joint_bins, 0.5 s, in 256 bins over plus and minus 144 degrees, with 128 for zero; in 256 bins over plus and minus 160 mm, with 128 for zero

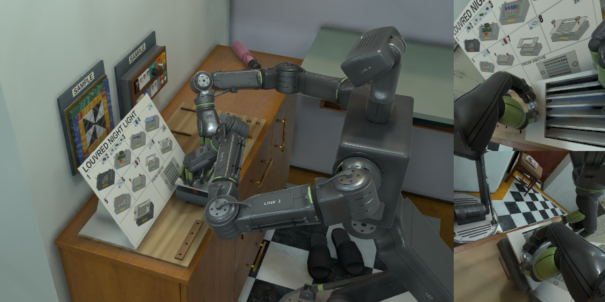R joints 75 32 -72 67 114 -93 -87, 496 -140 95, -3 4 -100, -54 84 5, 21, tips 15 29 124, 24 65 125, 7 64 125, -10 40 66, -21 39 60. L joints 68 13 -73 101 30 -110 93, 504 22 96, 4 1 -100, -92 -39 -4, 21, tips 15 -29 125, 24 -65 125, 6 -65 125, -10 -40 66, -21 -39 59. Torso joints 355. Base. Camera 60 1225 1181, 22 -76 -61, -96 -29 2

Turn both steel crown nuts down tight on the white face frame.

126 134 129 136 127 138 141 1 131 151 118 126 116 124 127 116 122 128 128 125 129 128 125 137 135 117 133 137 143 125 0 130 106 119 127 138 125 128 137 124 128 128 125 128 128 126 128 128 128 128
